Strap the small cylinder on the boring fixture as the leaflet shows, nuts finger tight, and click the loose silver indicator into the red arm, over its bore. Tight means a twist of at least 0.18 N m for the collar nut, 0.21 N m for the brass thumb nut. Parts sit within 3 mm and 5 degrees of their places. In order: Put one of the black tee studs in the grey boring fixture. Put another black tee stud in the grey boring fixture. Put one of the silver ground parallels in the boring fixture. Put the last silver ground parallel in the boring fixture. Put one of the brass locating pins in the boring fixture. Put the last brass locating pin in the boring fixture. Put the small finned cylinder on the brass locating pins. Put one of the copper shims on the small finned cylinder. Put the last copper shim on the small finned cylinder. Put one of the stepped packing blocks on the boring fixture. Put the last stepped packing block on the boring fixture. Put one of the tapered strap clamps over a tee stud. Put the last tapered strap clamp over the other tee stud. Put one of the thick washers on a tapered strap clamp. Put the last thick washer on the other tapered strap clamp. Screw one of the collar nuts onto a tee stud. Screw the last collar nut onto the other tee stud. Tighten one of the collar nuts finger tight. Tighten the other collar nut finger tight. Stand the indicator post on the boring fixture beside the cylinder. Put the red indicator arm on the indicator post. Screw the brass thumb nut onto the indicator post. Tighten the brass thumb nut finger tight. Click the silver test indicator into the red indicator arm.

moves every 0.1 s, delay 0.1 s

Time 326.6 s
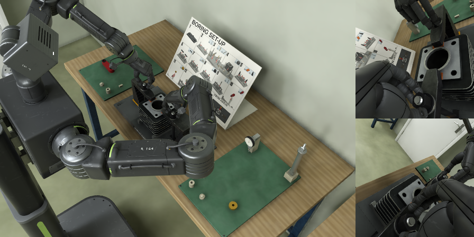C550 R500752466500600500421500561031t512517604i520561605m506562605r491534555l482533550e516698380 L471752504499600501403499523015t512474604i519445605m504449605r491464547l482465543e386680539

Rt501505501i500497501m500495500
R499499499500497500500t500505500i500496500m500495500
R499500499500500499500t500506500i500494500m500494500
R499500499500502499500t500501500i500494500m500494500
Ri500495500m500494500
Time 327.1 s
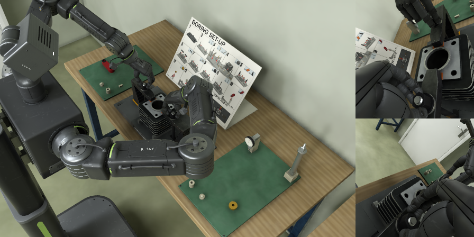C550 R500752465501600501418500558021t513522605i520556606m506555606r491534555l482533550e516699380 L471752504499600501403499523015t512474604i519445605m504449605r491464547l482465543e386680539

R498499499500504500500i500494500m500499500e500497501
R498499500500514500500t500503499i500497499m500498499e499493494
R498499501500527500500t501513497i500496499m500495498r500500499
R498499501500537500500t501519494i499494497m499492496r500500497l501500498
R498499501500542500500t502520494i499493497m499491496
